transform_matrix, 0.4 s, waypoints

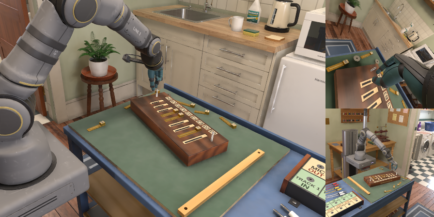R 561 79 113, -1 2 -100, 92 39 -1, 4, tips 13 27 104, 13 51 105, 5 37 62. Base. Camera -71 -576 540, 63 60 -49, 71 -70 5
matrix: -0.390 0.921 -0.013 0.561 0.920 0.391 0.018 0.079 0.022 -0.005 -1.000 0.113; gripper: 0.004; thumb: 0.013 0.027 0.104; index: 0.013 0.051 0.105; middle: 0.005 0.037 0.062
base: 0.000 0.000 0.000

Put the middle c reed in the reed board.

matrix: -0.923 0.370 -0.105 0.557 0.366 0.929 0.052 0.134 0.117 0.009 -0.993 0.095; gripper: 0.009; thumb: 0.012 0.024 0.104; index: 0.013 0.055 0.105
